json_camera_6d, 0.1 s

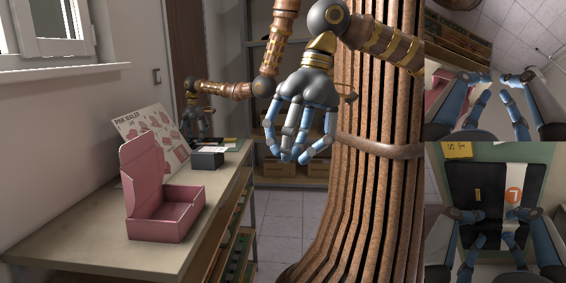R -90 -19 1723, 5 97 26, -87 17 -47, 71, tips 0 -45 179, 46 0 179, 0 46 179, -45 0 179. L 170 24 700, -22 96 16, 84 27 -46, 36, tips 0 28 179, 28 0 179, 0 -28 178, -28 0 179. Base. Camera 454, -8 -96 -25
{"right": {"position": [-0.090, -0.019, 1.723], "rotation": [0.494, 0.198, -0.847, -0.868, 0.171, -0.466], "gripper": 0.071, "thumb": [0.000, -0.045, 0.179], "index": [0.046, 0.000, 0.179], "middle": [0.000, 0.046, 0.179], "ring": [-0.045, 0.000, 0.179]}, "left": {"position": [0.170, 0.024, 0.700], "rotation": [0.486, -0.033, 0.874, 0.845, 0.274, -0.459], "gripper": 0.036, "thumb": [0.000, 0.028, 0.179], "index": [0.028, 0.000, 0.179], "middle": [0.000, -0.028, 0.178], "ring": [-0.028, 0.000, 0.179]}, "base": [0.000, 0.000, 0.000]}

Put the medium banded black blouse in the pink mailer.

{"right": {"position": [-0.089, -0.019, 1.723], "rotation": [0.494, 0.197, -0.847, -0.868, 0.171, -0.466], "gripper": 0.061, "thumb": [0.000, -0.038, 0.179], "index": [0.038, 0.000, 0.179], "middle": [0.000, 0.038, 0.179], "ring": [-0.038, 0.000, 0.179]}, "left": {"position": [0.170, 0.024, 0.700], "rotation": [0.486, -0.032, 0.874, 0.845, 0.273, -0.460], "gripper": 0.036, "thumb": [0.000, 0.027, 0.179], "index": [0.028, 0.000, 0.178], "middle": [0.000, -0.028, 0.178], "ring": [-0.028, 0.000, 0.178]}, "base": [0.000, 0.000, 0.000]}
